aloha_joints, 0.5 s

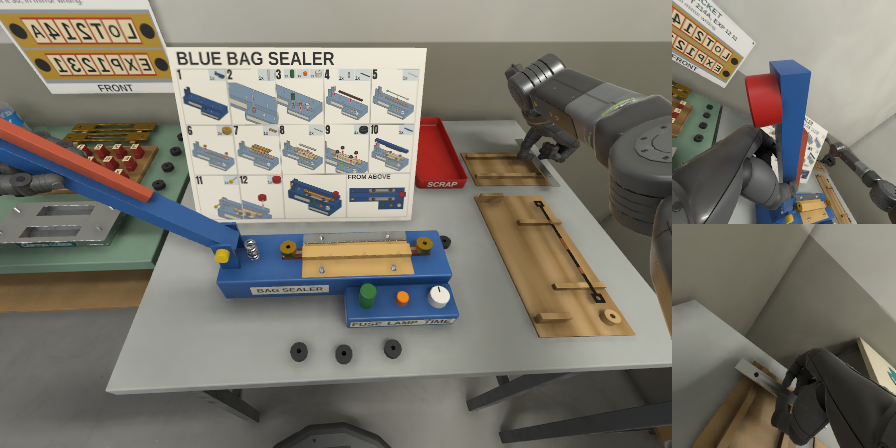R joints 106 27 -126 28 -97 79 -87, 677 -510 24, 1 -4 -100, 1 -100 4, 5, tips 18 32 107, 18 60 108, 7 44 67, -10 40 60, -21 40 54. L joints 97 97 -83 117 164 -36 11, 433 269 243, -3 -99 -17, -100 3 0, 16, tips 15 -25 124, 15 -66 126, 6 -45 62, -10 -43 55, -22 -41 51. Torso joints 172. Base. Head -4 40. Camera 168 -5 446, 63 -5 -77, -7 -100 1
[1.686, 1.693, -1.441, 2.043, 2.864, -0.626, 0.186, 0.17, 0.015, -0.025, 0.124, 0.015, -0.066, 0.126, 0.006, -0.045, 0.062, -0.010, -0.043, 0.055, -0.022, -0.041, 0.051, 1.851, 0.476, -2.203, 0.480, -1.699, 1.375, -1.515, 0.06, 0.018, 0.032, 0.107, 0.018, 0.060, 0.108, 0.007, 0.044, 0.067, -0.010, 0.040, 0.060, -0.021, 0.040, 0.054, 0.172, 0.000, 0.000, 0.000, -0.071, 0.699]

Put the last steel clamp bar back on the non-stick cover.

[1.685, 1.692, -1.445, 2.041, 2.866, -0.625, 0.181, 0.01, 0.016, -0.040, 0.120, 0.017, -0.051, 0.122, 0.006, -0.045, 0.062, -0.010, -0.043, 0.055, -0.021, -0.041, 0.051, 2.104, 0.719, -2.126, 1.029, -1.858, 1.454, -1.508, 0.00, 0.017, 0.034, 0.105, 0.019, 0.056, 0.106, 0.007, 0.045, 0.066, -0.010, 0.041, 0.059, -0.021, 0.040, 0.053, 0.173, 0.000, 0.000, 0.000, -0.070, 0.699]
